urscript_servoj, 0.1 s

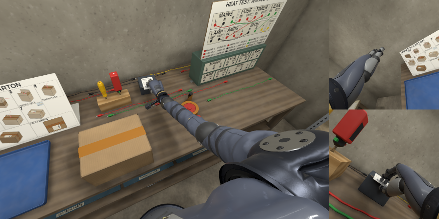R joints 34 16 -20 41 44 14 -18, 766 -314 79, 74 -5 -67, 67 -4 74, 9, tips 15 35 125, 23 60 125, 6 59 125, -10 40 66, -22 39 60. L joints 85 114 -81 116 71 -27 25, 458 552 424, 52 8 -85, -84 -12 -53, 29, tips 56 -104 74, 27 -143 97, 5 -153 103, -18 -144 97, -40 -123 85. Torso joints 801. Base. Head -31 50. Camera 116 -39 707, 55 -32 -77, -51 -86 0
servoj([0.5855, 0.2799, -0.3486, 0.7229, 0.7618, 0.2399, -0.3096]) # right
rq_move(231) # right
set_thumb([0.015, 0.035, 0.125]) # right
set_index([0.023, 0.060, 0.125]) # right
set_middle([0.006, 0.059, 0.125]) # right
set_ring([-0.010, 0.040, 0.066]) # right
set_little([-0.022, 0.039, 0.060]) # right
servoj([1.4896, 1.9831, -1.4086, 2.0282, 1.2360, -0.4711, 0.4296]) # left
rq_move(177) # left
set_thumb([0.056, -0.104, 0.074]) # left
set_index([0.027, -0.143, 0.097]) # left
set_middle([0.005, -0.153, 0.103]) # left
set_ring([-0.018, -0.144, 0.097]) # left
set_little([-0.040, -0.123, 0.085]) # left
set_torso([0.801])
set_base([0.000, 0.000, 0.0000])
set_head([-0.5339, 0.8806])

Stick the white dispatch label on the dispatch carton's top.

servoj([0.5871, 0.2799, -0.3507, 0.7199, 0.7617, 0.2412, -0.3078]) # right
rq_move(255) # right
set_thumb([0.015, 0.040, 0.125]) # right
set_index([0.023, 0.056, 0.125]) # right
set_middle([0.006, 0.054, 0.125]) # right
set_ring([-0.010, 0.040, 0.067]) # right
set_little([-0.021, 0.039, 0.060]) # right
servoj([1.4896, 1.9818, -1.4087, 2.0276, 1.2349, -0.4715, 0.4305]) # left
rq_move(178) # left
set_middle([0.005, -0.153, 0.102]) # left
set_ring([-0.018, -0.144, 0.098]) # left
set_little([-0.040, -0.122, 0.085]) # left
set_base([0.000, 0.000, 0.0002])
set_head([-0.5319, 0.8804])
